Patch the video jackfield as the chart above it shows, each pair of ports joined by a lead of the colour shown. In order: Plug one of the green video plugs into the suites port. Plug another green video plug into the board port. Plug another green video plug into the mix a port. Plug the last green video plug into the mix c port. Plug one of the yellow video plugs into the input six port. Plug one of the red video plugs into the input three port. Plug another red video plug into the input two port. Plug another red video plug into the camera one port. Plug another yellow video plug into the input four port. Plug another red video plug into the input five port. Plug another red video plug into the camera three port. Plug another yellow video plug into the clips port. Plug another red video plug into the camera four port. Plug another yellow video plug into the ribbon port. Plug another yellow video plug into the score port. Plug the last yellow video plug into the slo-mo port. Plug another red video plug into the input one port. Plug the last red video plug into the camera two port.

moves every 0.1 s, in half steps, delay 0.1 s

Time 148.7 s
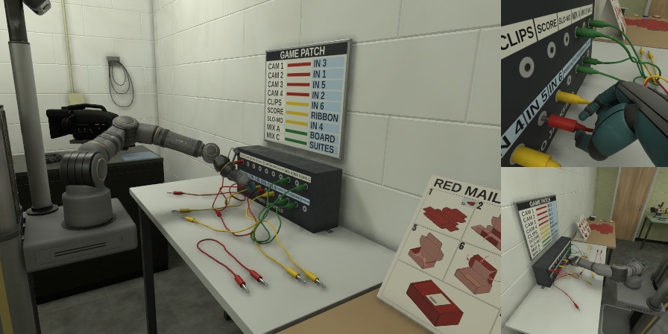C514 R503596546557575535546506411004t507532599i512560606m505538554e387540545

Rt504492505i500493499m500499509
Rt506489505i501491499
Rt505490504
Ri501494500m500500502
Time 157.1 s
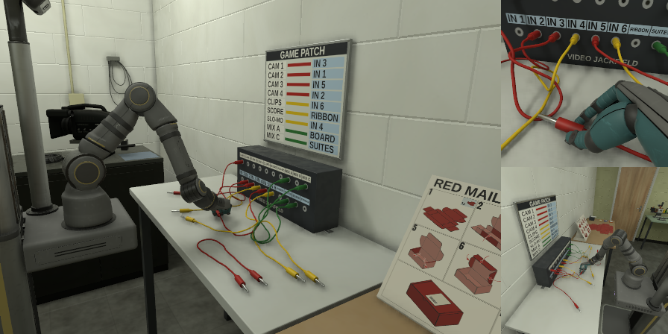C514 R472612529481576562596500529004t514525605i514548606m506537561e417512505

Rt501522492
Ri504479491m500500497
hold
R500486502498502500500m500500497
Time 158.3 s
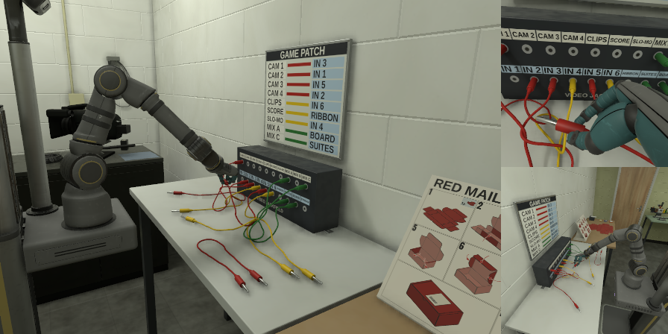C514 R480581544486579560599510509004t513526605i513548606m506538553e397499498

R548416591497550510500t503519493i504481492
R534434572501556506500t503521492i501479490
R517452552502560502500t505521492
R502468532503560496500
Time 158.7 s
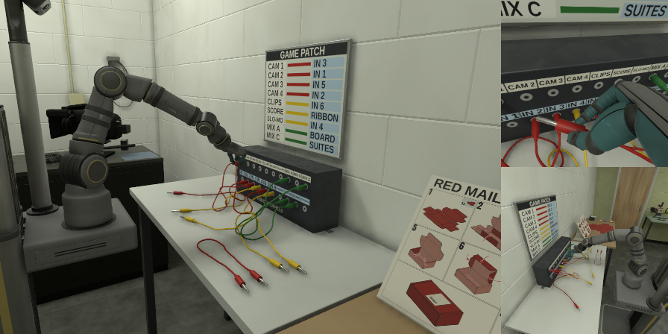C514 R487569557500579561597515480004t512526604i514548606m506538553e393500506

R488480518503560492500e418528585
R481488509503558490500
R478494503500558488500
R480500501500558488500
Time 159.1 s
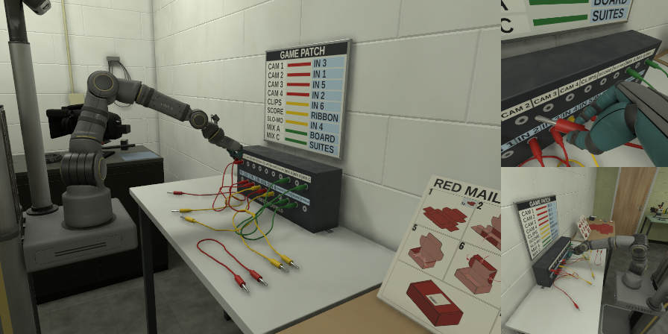C514 R486567559524578558586511449003t513527604i514548606m506538553e379506521

R484510502498558488500
R491522505498554488500
R501534508499550490500
R511544511499542494500t504515495i502485494
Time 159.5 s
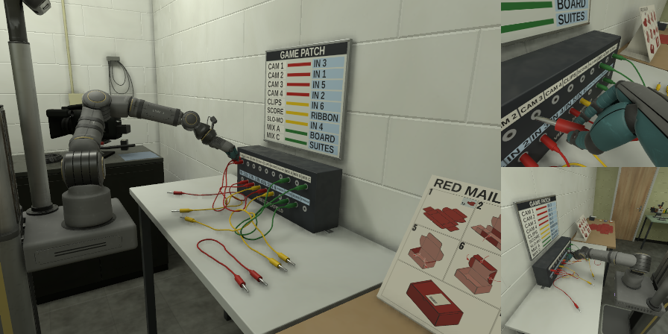C514 R484569560546576546566505425003t513527604i514548606m506538553e369523537

R520552514499534496500t504510497i501490496
R520546512498524498500
R513530506
R506514501500506500500t502510497
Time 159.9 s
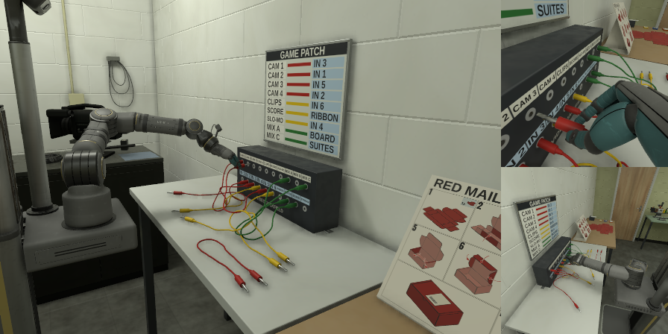C514 R487577562554576537554503416004t515526604i514549606m506538553e371535544

hold
R502500500
hold
hold
R504496501495500509500
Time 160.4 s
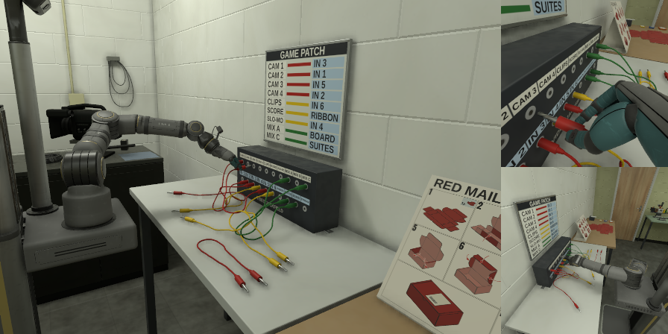C514 R487577562554575537553504415004t515526604i514549606m506538553e371536544

R507496505492502515500
R509496507492502515500
R511498507
R511498505
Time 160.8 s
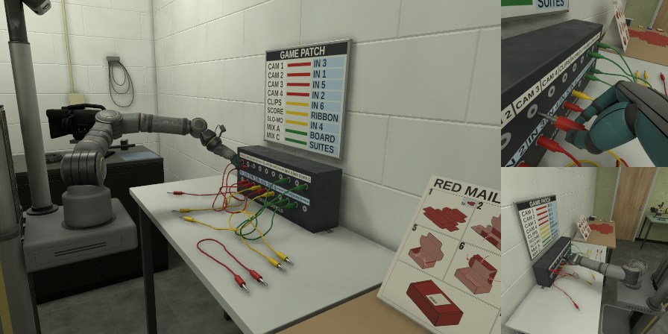C514 R488577563549581533552504415004t515526604i514549606m506538553e375535544

R511498505
R511500505
R513500504
R513500504
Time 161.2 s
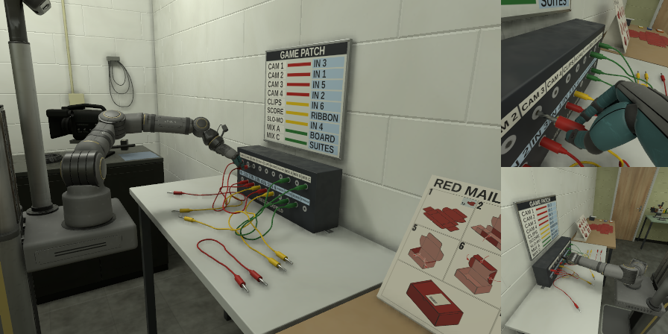C514 R490577564548581533552504415004t515526604i514549606m506538553e378535544

R511498505t500510497
R508498503
hold
hold
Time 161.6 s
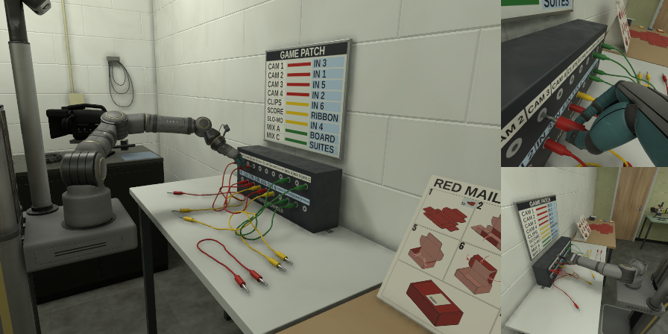C514 R491577565548581533552504415004t514527604i514549606m506538553e379536544

hold
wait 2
R504500501t502516495i503483493m500500501
R509500505t502523491i504475488
R511500509t502524490i503474487
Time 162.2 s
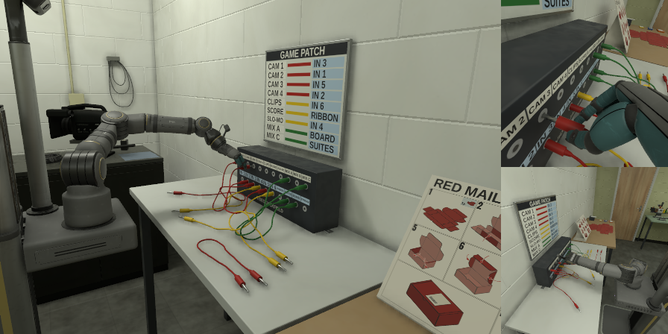C514 R492577565549581533552504415003t515527604i517549606m506538553e380536544

R514498512t503529486i503469482
R514500514t505533483i506466479m500500499
R514500518t506537478i508463474
R515500520t507540474i510460469
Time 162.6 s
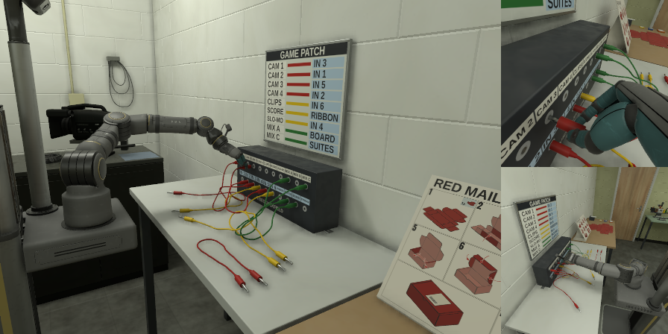C514 R493577567549581533552504414002t514528604i513548606m506538553e382537545

R515500522t508543470i512457464
R517500524t508543469i513455461
R523502521t508540471i513453459
R525502519t507535475i515449456
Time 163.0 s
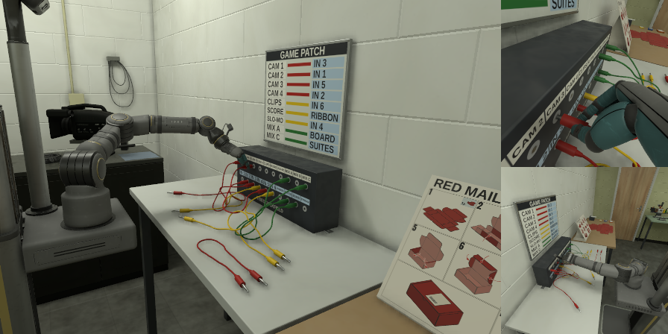C514 R495577570548581533551504414000t515538601i512557607m506538553e385538545

R522500513t505531478i515446455
hold
hold
Rt506532475i514446459
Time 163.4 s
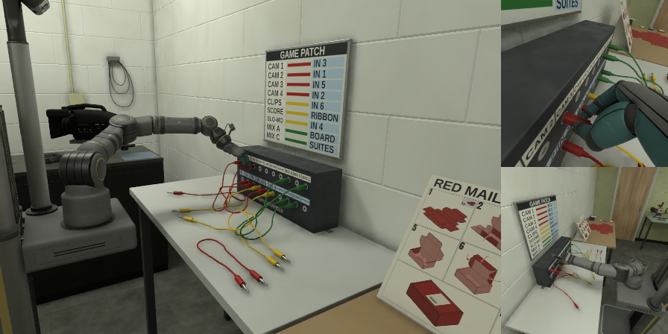C514 R496577571548581533551504414000t513539600i512558607m506538553e387539545

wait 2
R511500492
R510500483
R508502481
R506502481t504526483i510455474
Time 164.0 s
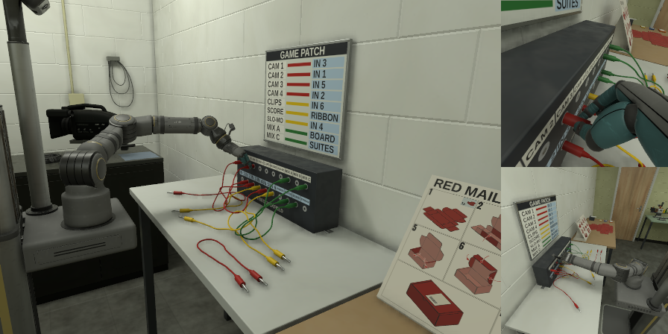C514 R496577570548581533552504415000t514539600i512557606m506538553e386538545

R508502485t500510495i503483496
Rt498501499i499502500
Rt498503498i499506500
Rt499503498i499506500
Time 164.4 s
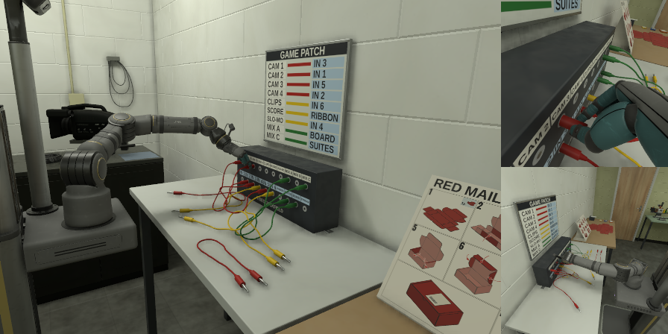C514 R496577569548581534552504415001t514532602i512555606m506538553e385538545

Rt499503498i499505500
Rt499497500i500505500m500500502
Rt499491501i501503499m500500505
Rt499488502i501500499
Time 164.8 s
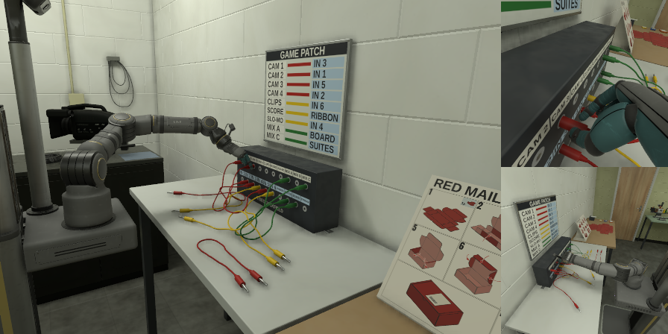C514 R497577569548581534552504415008t513529602i512562606m506538554e386538545

Rt499488502i501498499m500500505
R497486492500492500500t500494502i500498500m499500504
R487462481502480502500t500499501m499499504
R477446465503464504500i500499500m500499503
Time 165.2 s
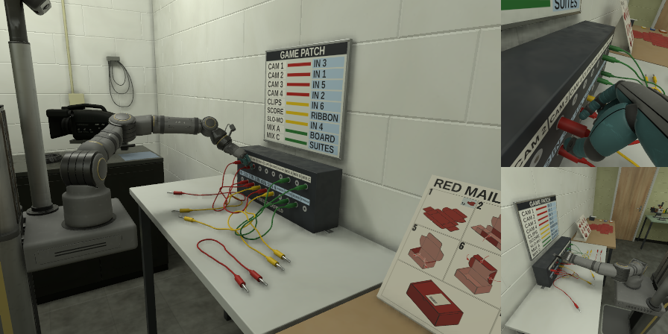C514 R496576568548581534554504416019t512517605i513561605m505537560e384535544

R467448450505452507500
R461464436503442510500m500500501
R461480431504438514500
R460496429504436516500
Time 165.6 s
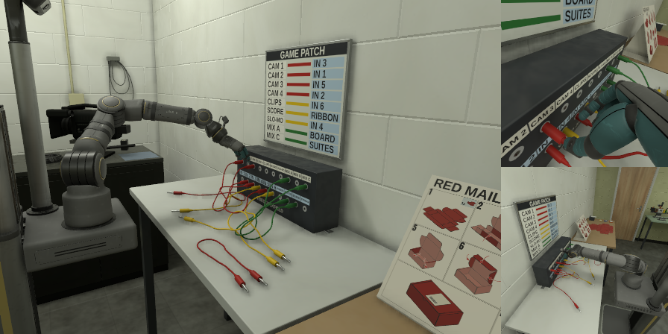C514 R491568560533582548575508434017t513518605i513560605m505536562e379514530

R462506428502436518500
R462512428502436516500
R462512428500436514500
R460514429500434512500
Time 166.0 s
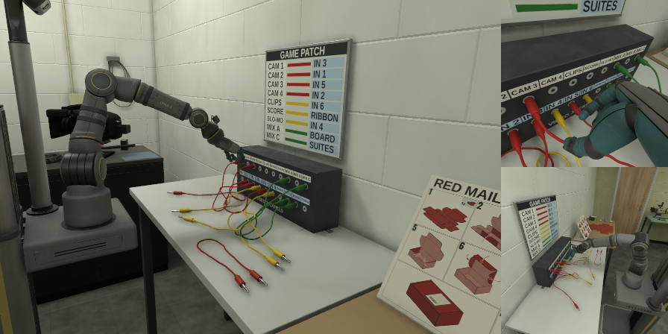C514 R483569548506583556592517465017t513518605i513560605m505536562e386499504

R458516429499434510500
R459520431501432506500
R457526433501432504500
R457532437502432500500
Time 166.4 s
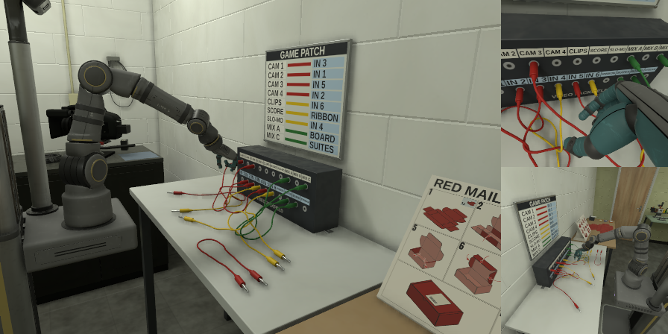C514 R475573537480583553597523501017t513519605i513560605m505536562e390496493

R456538439505432495500
R454544441511434491500
R454550443516436486500
R457554445520438485500e558524531
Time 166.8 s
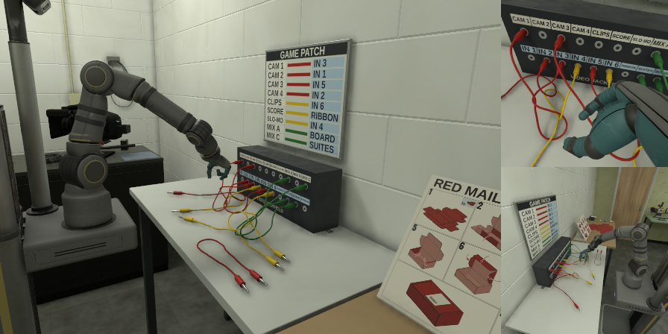C514 R467579526464582545591519538017t513519605i513560605m505536562e395497494

R459560447522438485500e577534536
R463564448523440489500e591546534
R467566450521442493500e598554527
R474566455518448496500
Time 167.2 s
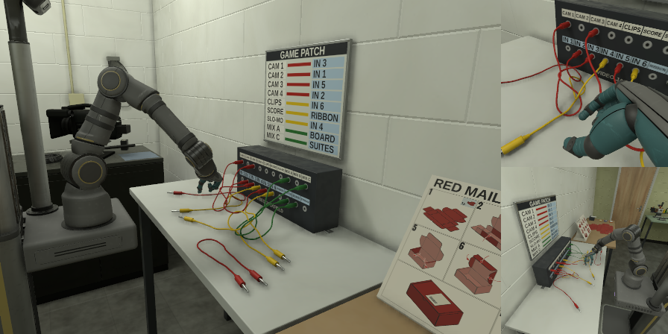C514 R460589517455579541573506568017t513519605i513560605m505536562e409504499

R481564460512454498500
R488550471508464499500
R494530483
hold
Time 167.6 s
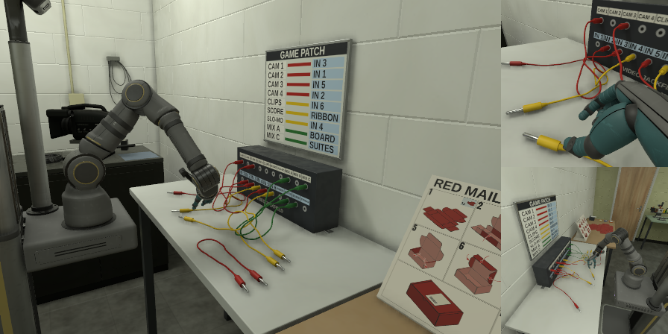C514 R456599511446577534553500585017t513519605i513560605m505536562e420512500

hold
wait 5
R502498502
hold
hold
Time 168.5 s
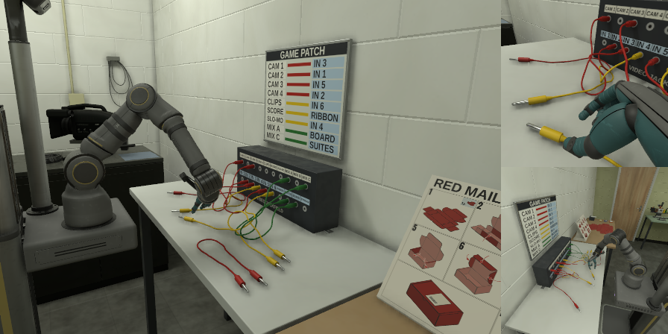C514 R456600510446577533552500586017t513519605i513560605m505536562e421513500

R500500500
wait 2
R489514509
R478526517
R471538524
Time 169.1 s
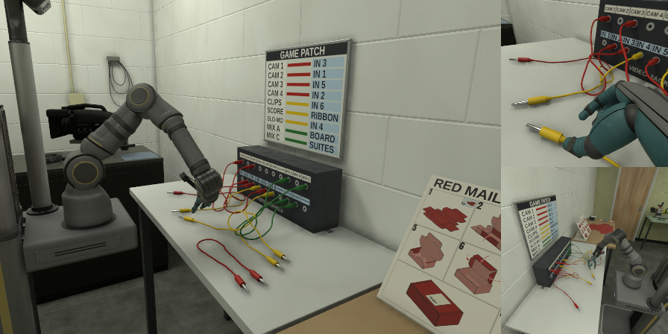C514 R455601511446577533552500586017t513519605i513560605m505536562e421513501

R471542522
R476542519
R482538514t500504500i500497500
R485532510t500506500i500495500
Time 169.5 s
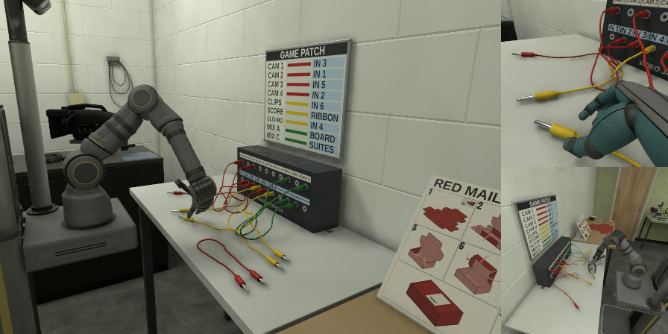C514 R451608515446577533552500586017t513519605i513560605m505536562e422515503

R491524507i500495500
R494516503t500505500i500495500
Rt500505500i500495500
Rt499505500i500495500
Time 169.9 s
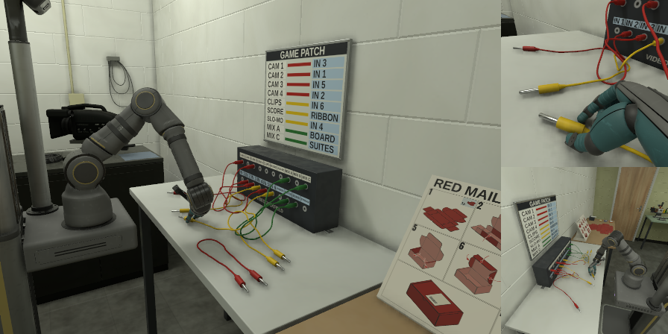C514 R449611516446577533552500586008t514525605i513554606m505536562e423516503

Rt499506500i501494500
Rt499506500i501493500
Rt499505498i501494498
Rt499513495i501487495m500500498
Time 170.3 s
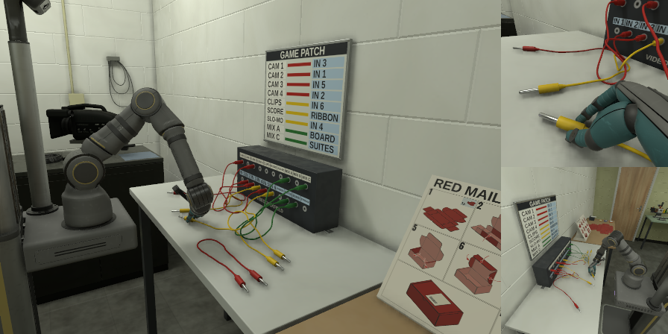C514 R449611516446577533552500586004t514528606i514552607m505536562e423516503

Rt501520491i503481491m500500497
Rt500522491i503480491
Rm500500497
Rt500521492i500480491m500500497
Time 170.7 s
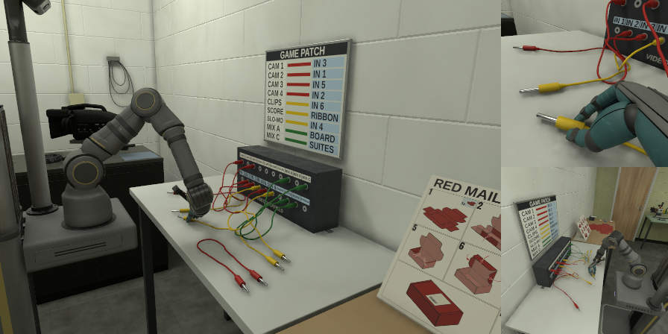C514 R449612516446577533552500586002t515529604i518550606m505537559e423516503

Rt501521492
Rm500500497
hold
hold
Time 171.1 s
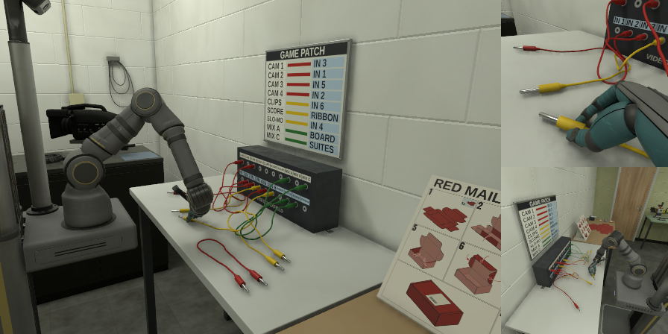C514 R449612516446577533551500586002t514528605i513550605m505537556e423516503

R506470501498512500500m500500498e476478501
R515436504496524501500
R530404510492538503500t501518493i503483493m500501498
R544392514490546503500t501512496i502489496
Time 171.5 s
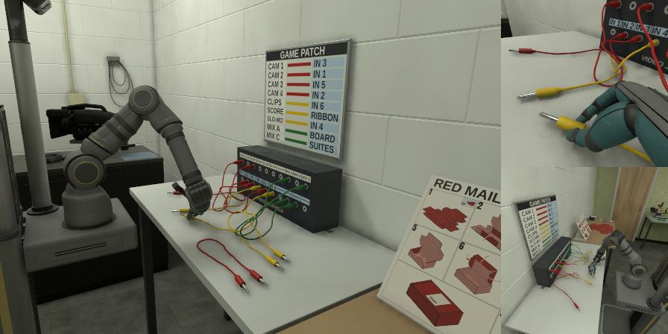C514 R450606517448578536558501581002t514529605i513550605m505537554e416510502

R559392519487550506500i502490497
R570400523487554508500t501514496i502488496
R578408526485554510500t501516495i502485495
R584414527487556510500t501517494i502483494
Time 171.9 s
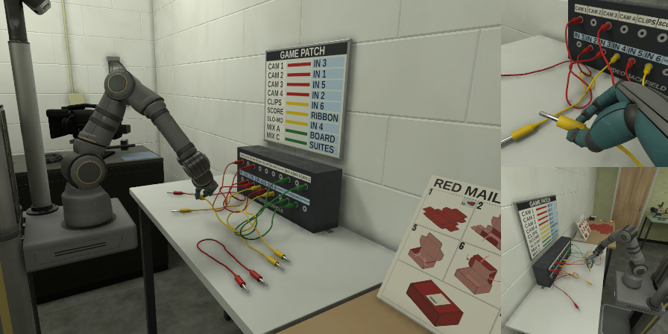C514 R460589520457579543579509561003t514529605i513551606m505538553e402500497

R585422529487556510500t501519492i503481492
R581428530489556511500t502521492i504479491
R572438529493556509500
R566446528495558509500e481498511
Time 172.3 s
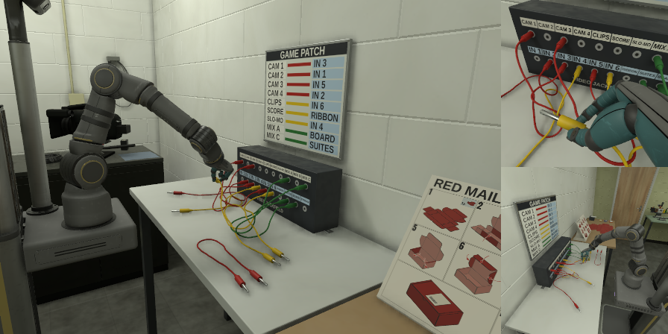C514 R474576525467580549593518533002t514529605i513550606m505538553e397498496

R558454527499558506500e479498513
R550462526501558504500
R542470525502558500500
R533476524502558498500
